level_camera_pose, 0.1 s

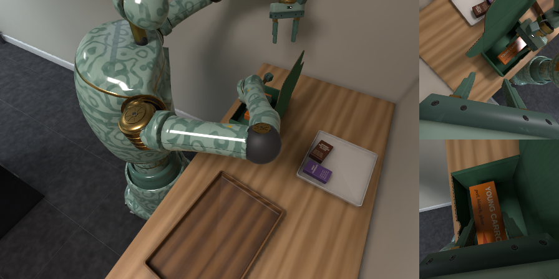R 166 718 684, 26 86 44, 86 0 -51, 55. L 260 523 843, 3 93 -37, -100 -1 -9, 60. Base. Camera 794, -3 81 59, 100 4 0
R542679421526586544586500449055 L565631461503593463400499491060 B500500500

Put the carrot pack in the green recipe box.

R542687421527586544586500449044 L565630461502593463400500493060
